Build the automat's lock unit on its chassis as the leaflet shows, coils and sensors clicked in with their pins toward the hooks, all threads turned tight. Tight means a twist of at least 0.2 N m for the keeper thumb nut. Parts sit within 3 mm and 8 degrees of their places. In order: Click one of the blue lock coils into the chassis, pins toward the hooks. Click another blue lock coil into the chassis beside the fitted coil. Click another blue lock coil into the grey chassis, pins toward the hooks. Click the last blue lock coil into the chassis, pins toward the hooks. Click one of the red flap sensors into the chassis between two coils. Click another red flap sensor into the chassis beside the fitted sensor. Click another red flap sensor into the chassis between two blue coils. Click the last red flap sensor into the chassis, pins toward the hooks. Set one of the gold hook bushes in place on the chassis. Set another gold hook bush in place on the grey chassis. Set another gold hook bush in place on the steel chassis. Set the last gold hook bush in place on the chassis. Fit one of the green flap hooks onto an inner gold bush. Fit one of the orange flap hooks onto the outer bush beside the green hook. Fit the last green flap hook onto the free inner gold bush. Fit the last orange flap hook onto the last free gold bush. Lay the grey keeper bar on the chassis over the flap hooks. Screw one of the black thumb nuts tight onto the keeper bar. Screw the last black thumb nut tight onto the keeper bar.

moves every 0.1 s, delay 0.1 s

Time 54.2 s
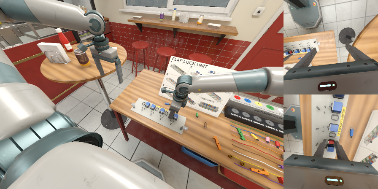C548 R550636330501600501547499588040e619536292 L456589361500600500412500547128e381502325

R555476468500513500500e547481455
R567486460500516500500e554488445
R573494457500518500500e556494438
R574497455500519500500e555499432
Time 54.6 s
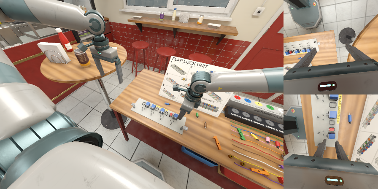C548 R569629319500600501561499579040e635530276 L456588361500600500412500547128e380502325

R574499455499519500500e551499428
R574499455499519500500e547502424
R575499455499519500500e542502420
R575499455500519500500e537506417
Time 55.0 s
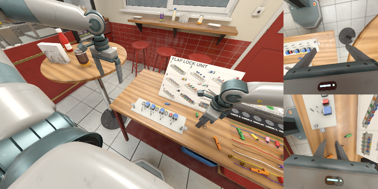C548 R589629308500600501575499567040e651530252 L455589361500600500412500547128e380502326

R575500454500519500500e531508416
R575500454500519500500e525510415
R575499455499519500500
R575499455499519499500
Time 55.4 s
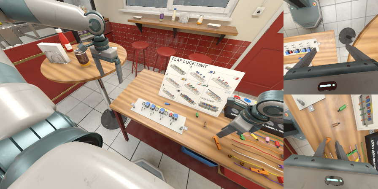C548 R613629294500600501587500550040e661533225 L455589361500600500412500547128e380502326

R575499456499519499500
R574499455500519499500
R574500455500519499500
R574499455500519499500
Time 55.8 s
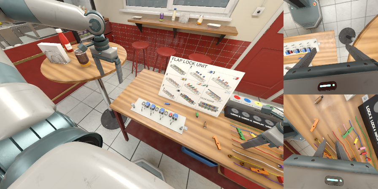C548 R640629279500600501596500528040e663539199 L455589361500600500412500547128e380502326

R575499455499519500500
R575499455499519500500
R575499455499519500500
R574499456500519499500
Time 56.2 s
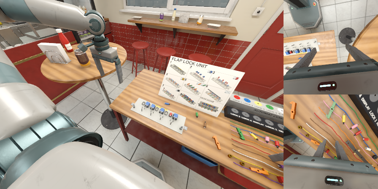C548 R664629266499600501600501507040e661545182 L455589361500600500412500547128e380502326

R574499455500519499500
R575499456500519499500
R575499456499519499500
R574499457499518499500
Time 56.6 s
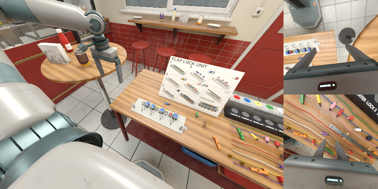C548 R688629252499600501599501486040e659549173 L455588361500600500412500547128e380502326

R566502461499517498500
R556507467500514498500
R538511478500509498500
R521513488500505499500e502498508
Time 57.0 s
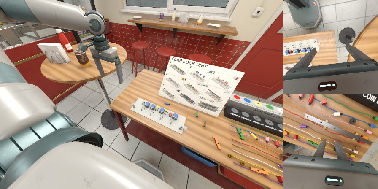C548 R707631241499600501595501470040e658550172 L455588361500600500412500547128e380502326

R508511496
R502508500
R500505500
hold
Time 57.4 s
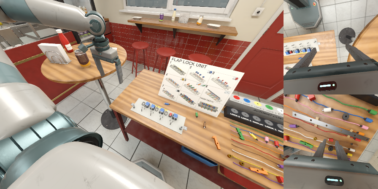C548 R709635240499600500595501469040e659550174 L455589361500600500412500547128e380502326

R499500500500500499500
hold
hold
R499498500
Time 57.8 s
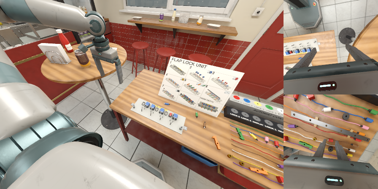C548 R709635240500600500595500469040e659550174 L455589361500600500412500547128e380502327

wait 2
R498498501
hold
R498498501
hold
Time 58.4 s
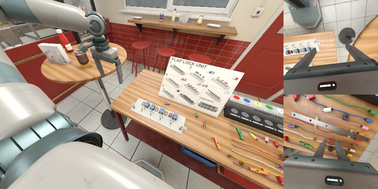C548 R709635240500600500595500469040e659550174 L455589361500600500412500547128e380502327

hold
R498505500
R497512501500499500500
R497517501
R498516500
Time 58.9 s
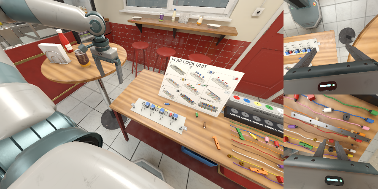C548 R709637241500600500595500469040e659551175 L455589361500600500412500547128e380502327

R499512500
R499507499
hold
hold
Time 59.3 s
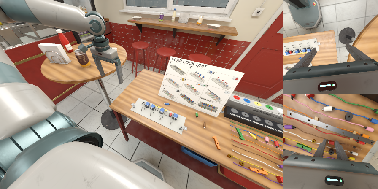C548 R709641241500600500595500469040e659551175 L455589361500600500412500547128e380502326

hold
R499499499500500500460
hold
hold
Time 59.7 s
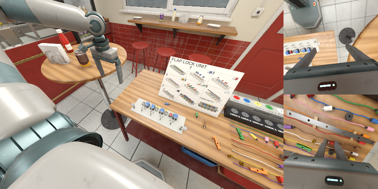C548 R709642241500600500595500469025e659551175 L455589361500600500412500547128e380502326

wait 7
R499489499
R497478500500499500500
R487464507500497500500
R473458514500494500500
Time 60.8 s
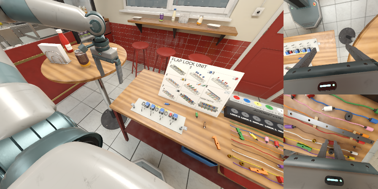C548 R708637241500600500596500470025e659551174 L455589361500600500412500547128e380502327

R455464525500489500500
R440477533500486500500
R430489539500483500500
R426496542500482501500e505492515 Le501500500
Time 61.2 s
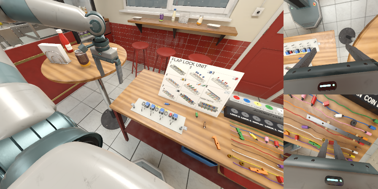C548 R695628249501600500598499481025e658550173 L455589361500600500412500547128e380502327

R424498543500482501500e507490523
R423499543500482501500e508487529
R423499542500482501500e509487536
R423499542500482501500e509484542
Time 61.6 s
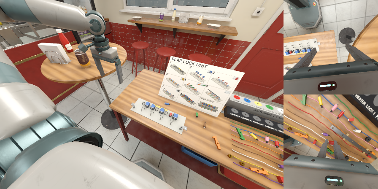C548 R672627262501600500600499501025e660546180 L455589361500600500412500547128e380502326

R423499542500482501500
R423499543500482501500
R423499543500482501500
R423500543500482501500
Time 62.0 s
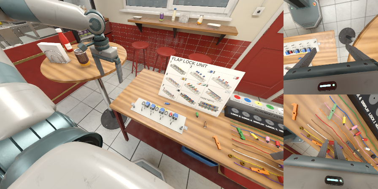C548 R645626277501600500597499523025e663540196 L455588361500600500412500547128e380501326

R423500542501482501500e499484575
R423500542501482501500e495485579
R423499542501482501500e490485582
R424500542500482501500e485488585
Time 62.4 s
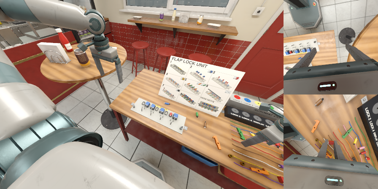C548 R624627289501600500592499539025e662536220 L455588361500600500412500547128e380501326

R424499542500482501500e479490586
R424499542500482501500e473492586
R424499542501482501500e467494584
R424499542501482501500e462497582
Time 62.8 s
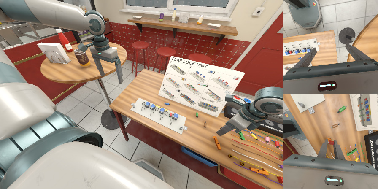C548 R600627302501600499583500556025e654532247 L455589361500600500412500547128e380502326

R425499542501482501500e457499579
R425499542500482501500e452500576
R425500542500482501500e448502572
R425500542501482501500e443504568
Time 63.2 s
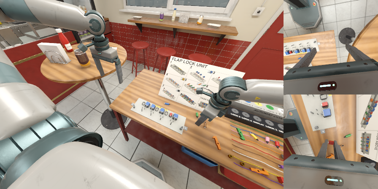C548 R576627315501600499570500572025e639532272 L455589361500600500412500547128e380502326

R425501541501482501500e442506562
R427503540501482501500e440509557
R437511534501484501500
R450519527501488500500
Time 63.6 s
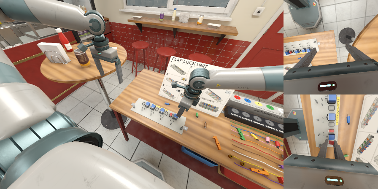C548 R550628330500600499553500585025e620534291 L456589361500600500412500547128e381501325

R469523516501492500500
R485522508
R495516502
R499510500
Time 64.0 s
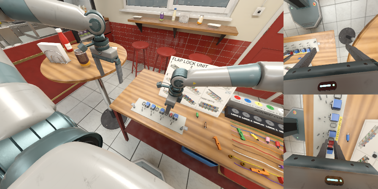C548 R542635334501600500547500588025e613539297 L456589360500600500412500547128e381501325

hold
hold
hold
hold
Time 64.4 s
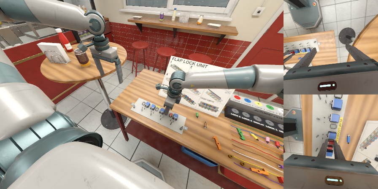C548 R542637334500600500546500589025e613540297 L456589361500600500412500547128e381501325

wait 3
R501500498
R502500497
hold
hold
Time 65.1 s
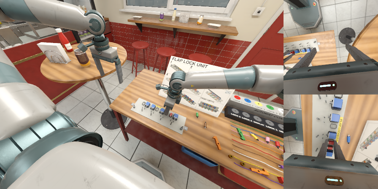C548 R542637334500600500546500589025e613540297 L456589361500600500412500547128e381501325

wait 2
R500500499
R499501500
R499503500500500499500
R499504499
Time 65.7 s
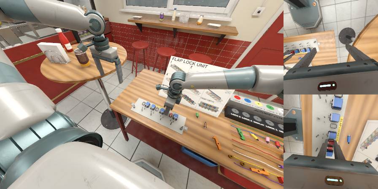C548 R542637334500600500546500589025e613541297 L456589361500600500412500547128e381501325

R500505499
R500506499
R500509499
R500511499
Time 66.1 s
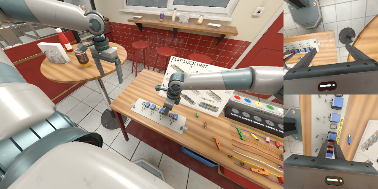C548 R542639334501600500547500589025e612542298 L456589361500600500412500547128e381501325

R500513499
R501516499
R500516499
hold
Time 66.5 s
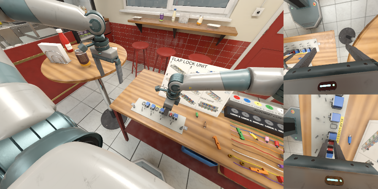C548 R542640335501600500547499588025e612543299 L456589361500600500412500547128e381502327

hold
hold
hold
R501507499
R501501499500500500510
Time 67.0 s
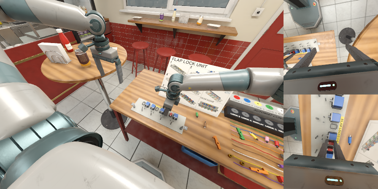C548 R542640335502600500546499589025e612543299 L456589361500600500412500547128e381502327

R501499499500500500508
hold
hold
hold
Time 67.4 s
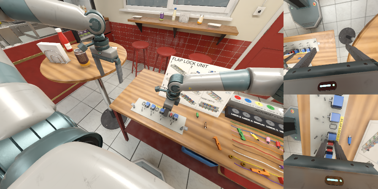C548 R542640334502600500547499589033e612542297 L456588360500600500412500547128e381501325

R500498498
hold
hold
hold
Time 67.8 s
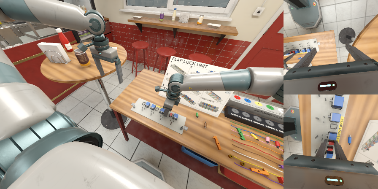C548 R542640334502600500547499589033e612542298 L456589361500600500412500547128e381501325

hold
R500489498500500500507
R503479497
R516469487e517477486
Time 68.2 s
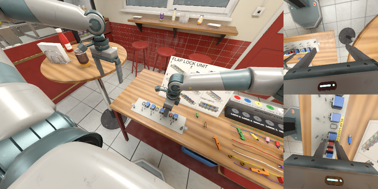C548 R542638334502600500547499589040e612541297 L456589361500600500412500547128e381501325

R532468475500499500500e532474474
R549475462500498500500e546478462
R560485454500497500500e557487451
R567493449500497500500e560492443
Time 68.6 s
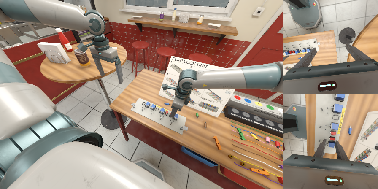C548 R555629325502600501545499589040e625533287 L456589360500600500412500547128e381501325

R569498447e560497437
R569499447499497500500e557499432
R568499447499497500500e553500427
R568499447499497500500e550502421
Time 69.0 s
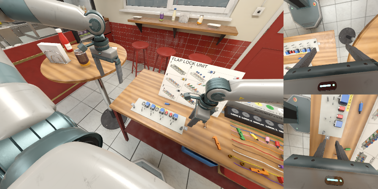C548 R576629309501600501542499591040e644533266 L455589361500600500412500547128e380502325

R568499447499497500500e545501416
R569499447499497500500e540504411
R569499446499497500500e534507407
R569499447500497500500e527511404
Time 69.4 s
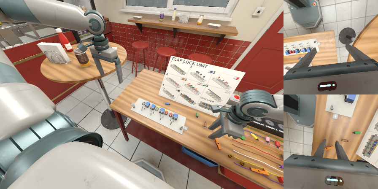C548 R601628291500600501539499592040e657534239 L455588361500600500412500547128e380502326

R568499447500497500500e520512402
R568500447e512514404
R568499447499497499500
R568499447499497499500
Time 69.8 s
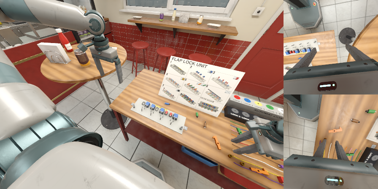C548 R620629277500600501536499593040e663538207 L455589361500600500412500547128e380502326

R569499447499497499500
R569500447499497500500
R568500448
R560504453500498500500
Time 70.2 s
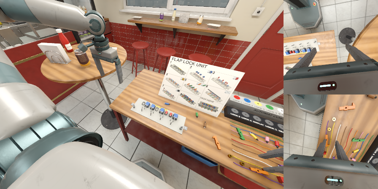C548 R645629259499600501533500595040e660546179 L455589361500600500412500547128e380502326

R551508460500498499500
R534512473
R519513486
R507512495
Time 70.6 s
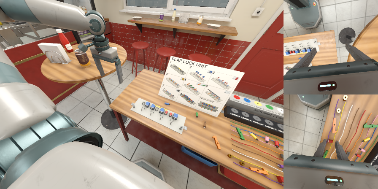C548 R655632251499600501531499595040e656552167 L455589361500600500412500547128e380502327

R502509499
hold
R500501499
hold
